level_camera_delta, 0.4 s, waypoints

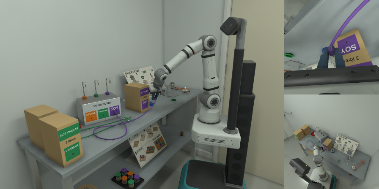R 74 434 1346, -17 86 49, -94 0 -34, 15. Base. Camera 1370, -1 29 96, 100 4 0

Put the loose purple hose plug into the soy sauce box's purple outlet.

R489534488498446499485
